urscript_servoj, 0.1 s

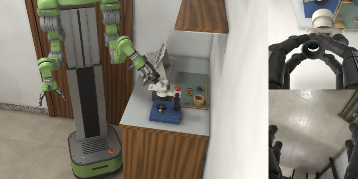R joints 14 -39 69 87 110 160 6, 372 -269 125, 0 0 -100, 0 100 0, 126, tips 18 -74 147, 18 74 147, -18 74 147, -18 -74 147. L joints -2 0 58 78 88 141 77, 563 324 299, 32 56 -77, -87 49 0, 11, tips 19 13 146, 18 -14 145, -18 -14 145, -18 15 145. Torso joints 844. Base. Camera 1938 -200 1155, -81 24 -54, 29 96 -1
servoj([0.2411, -0.6727, 1.1989, 1.5143, 1.9164, 2.7860, 0.1041]) # right
rq_move(0) # right
set_thumb([0.018, -0.074, 0.147]) # right
set_index([0.018, 0.074, 0.147]) # right
set_middle([-0.018, 0.074, 0.147]) # right
set_ring([-0.018, -0.074, 0.147]) # right
servoj([-0.0340, -0.0019, 1.0057, 1.3556, 1.5358, 2.4637, 1.3402]) # left
rq_move(233) # left
set_thumb([0.019, 0.013, 0.146]) # left
set_index([0.018, -0.014, 0.145]) # left
set_middle([-0.018, -0.014, 0.145]) # left
set_ring([-0.018, 0.015, 0.145]) # left
set_torso([0.844])
set_base([0.000, 0.000, 0.0000])

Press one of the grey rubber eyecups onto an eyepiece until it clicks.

servoj([-0.0323, -0.0004, 1.0012, 1.3571, 1.5400, 2.4597, 1.3431]) # left
rq_move(255) # left
set_thumb([0.018, -0.002, 0.139]) # left
set_index([0.019, 0.006, 0.136]) # left
set_middle([-0.017, 0.006, 0.136]) # left
set_ring([-0.017, -0.006, 0.136]) # left
set_base([0.000, 0.000, 0.0002])
